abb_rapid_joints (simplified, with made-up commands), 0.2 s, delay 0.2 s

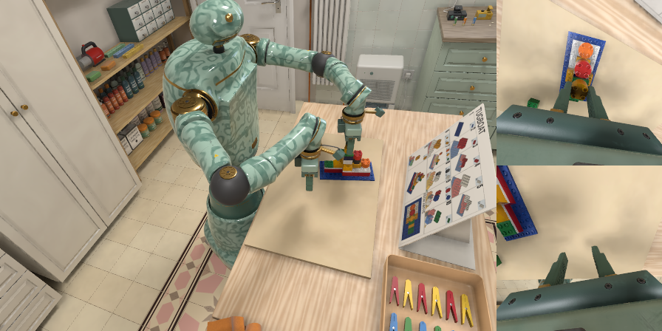R joints 93 49 -90 119 120 -107 91, 421 -200 121, 0 0 -100, 21 -98 0, 46. L joints 88 4 -79 72 117 -119 -61, 520 -17 128, 1 0 -100, 21 -98 0, 29. Torso joints 325. Base. Camera 558 -859 834, -34 65 -68, 93 36 -13
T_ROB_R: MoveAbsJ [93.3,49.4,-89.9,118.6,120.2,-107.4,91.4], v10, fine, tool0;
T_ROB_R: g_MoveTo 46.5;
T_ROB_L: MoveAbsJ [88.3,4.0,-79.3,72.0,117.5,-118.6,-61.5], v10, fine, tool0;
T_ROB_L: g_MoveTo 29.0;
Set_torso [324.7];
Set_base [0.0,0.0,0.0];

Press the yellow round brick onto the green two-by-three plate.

T_ROB_R: MoveAbsJ [93.3,49.3,-89.8,118.2,120.4,-107.4,91.1], v10, fine, tool0;
T_ROB_L: MoveAbsJ [86.9,3.4,-79.4,70.3,116.0,-117.8,-63.0], v40, fine, tool0;
T_ROB_L: g_MoveTo 0.3;
Set_base [0.0,-0.1,0.0];
